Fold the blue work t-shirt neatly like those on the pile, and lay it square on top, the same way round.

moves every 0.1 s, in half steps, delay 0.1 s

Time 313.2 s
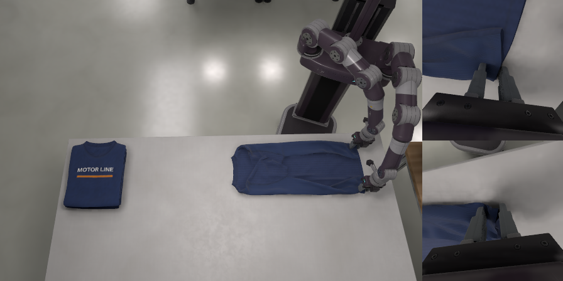C565 R685931448491600500600509503026e664818480 L685931389491600499600509502026e695820433

R498498501
L498498501
hold
hold
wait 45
R498500504500500500496 L498498504499500498495
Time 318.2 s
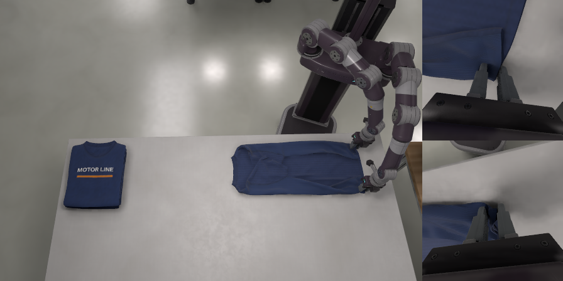C565 R685931448491600500600509503021e664818480 L685931389491600500600509502022e695820433

hold
R497498502 L497498502
hold
hold
R500500503500500500496 L500498503500500500496
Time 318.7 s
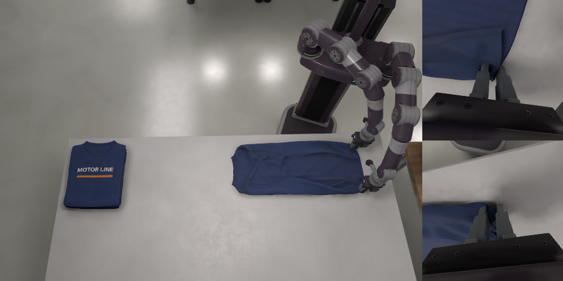C565 R685931448491600500600509503017e664818480 L685931389491600499600509502017e695820433

hold
R497498502500500500497 L498496501
hold
hold
R500500503500500500497 L498498501498500501496
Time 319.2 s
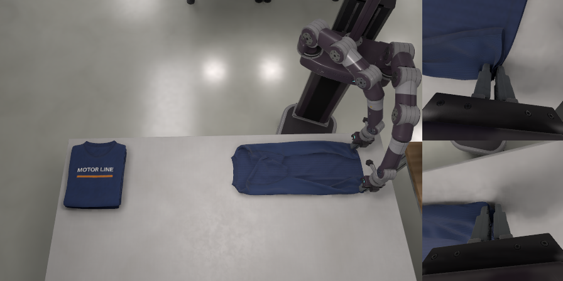C565 R685931448491600500600509503011e664818479 L685931389491600499600509502013e695820433

R498498501 L497498502
L498498504500500500500
hold
hold
R498500504499500498497 L498498501500500500497
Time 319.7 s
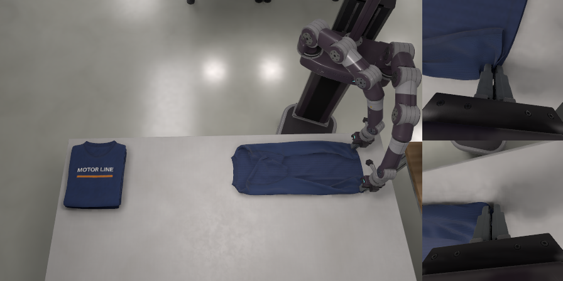C565 R685931448491600500600509503007e664818479 L685931389491600499600509502009e695820433

hold
R497498502 L497498502500500500503
hold
L498498501500500500495
R498498501500500500490 L498498501
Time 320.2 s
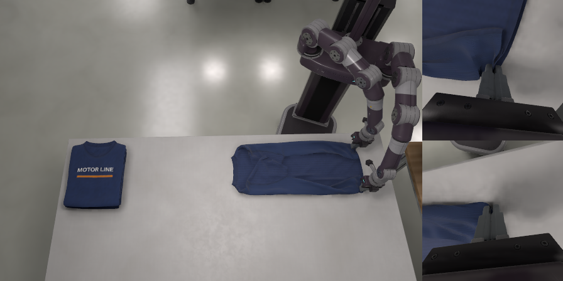C565 R684931448491600500600509503005e663817479 L684931389491600500600509502005e695820433

R497498502
hold
hold
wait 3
R498494501 L497492502
R497488502 L494486502499500498500
